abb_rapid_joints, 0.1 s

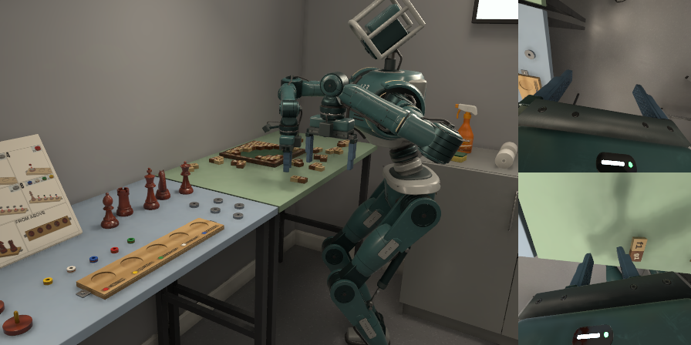R joints 90 5 -96 97 -90 84 101, 371 65 878, 0 0 -100, -16 -99 0, 43. L joints 119 102 -93 125 -80 114 -95, 266 439 1013, 0 1 -100, -86 50 0, 110. Torso joints 344. Base. Camera 406 1660 1373, 4 -95 -31, -100 -5 2
T_ROB_R: MoveAbsJ [90.2,4.8,-96.0,96.5,-90.4,83.7,101.0], vmax, fine, tool0;
T_ROB_R: g_MoveTo 43.4;
T_ROB_L: MoveAbsJ [119.0,102.1,-93.2,125.1,-80.2,114.1,-94.9], vmax, fine, tool0;
T_ROB_L: g_MoveTo 110.0;
Set_torso [343.8];
Set_base [0.0,0.0,0.0];

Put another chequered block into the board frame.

T_ROB_R: MoveAbsJ [90.2,4.9,-96.0,96.7,-90.4,83.7,101.0], vmax, fine, tool0;
T_ROB_L: MoveAbsJ [119.0,102.2,-93.1,125.2,-80.2,114.2,-95.0], vmax, fine, tool0;
Set_base [-1.0,0.5,-0.3];
